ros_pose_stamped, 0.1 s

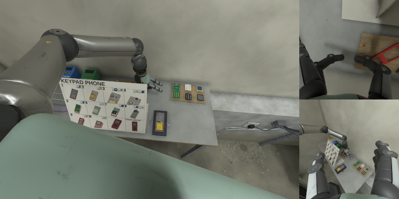R 400 -291 553, 42 90 -15, 91 -42 2, 126, tips 0 -75 145, 23 74 147, 0 74 147, -23 74 147. L 566 207 47, 2 -9 -100, -26 96 -9, 22, tips 0 21 129, 23 -103 129, 0 -19 130, -23 -103 129. Base. Head 19 60. Camera 118 20 753, 47 16 -87, 32 -95 0
right_pose: {position: {x: 0.4000, y: -0.2912, z: 0.5533}, orientation: {x: -0.636, y: -0.414, z: -0.552, w: 0.346}}
right_gripper: {position: 0.1261}
right_thumb: {thumb_x: 0.0000, thumb_y: -0.0753, thumb_z: 0.1451}
right_index: {index_x: 0.0230, index_y: 0.0736, index_z: 0.1467}
right_middle: {middle_x: 0.0000, middle_y: 0.0736, middle_z: 0.1467}
right_ring: {ring_x: -0.0230, ring_y: 0.0736, ring_z: 0.1467}
left_pose: {position: {x: 0.5665, y: 0.2073, z: 0.0474}, orientation: {x: -0.133, y: 0.990, z: -0.045, w: 0.005}}
left_gripper: {position: 0.0222}
left_thumb: {thumb_x: 0.0000, thumb_y: 0.0209, thumb_z: 0.1287}
left_index: {index_x: 0.0230, index_y: -0.1031, index_z: 0.1287}
left_middle: {middle_x: 0.0000, middle_y: -0.0190, middle_z: 0.1304}
left_ring: {ring_x: -0.0230, ring_y: -0.1032, ring_z: 0.1287}
base: {forward: 0.0000, left: 0.0000, turn_left: 0.000}
head: {pan: 0.330, tilt: 1.046}

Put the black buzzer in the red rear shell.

left_pose: {position: {x: 0.5609, y: 0.2631, z: 0.0472}, orientation: {x: -0.137, y: 0.989, z: -0.048, w: 0.006}}
left_gripper: {position: 0.0218}
left_thumb: {thumb_x: 0.0000, thumb_y: 0.0205, thumb_z: 0.1286}
left_index: {index_x: 0.0230, index_y: -0.1030, index_z: 0.1287}
left_middle: {middle_x: 0.0000, middle_y: -0.0184, middle_z: 0.1304}
left_ring: {ring_x: -0.0230, ring_y: -0.1030, ring_z: 0.1287}
base: {forward: -0.0001, left: -0.0003, turn_left: 0.000}
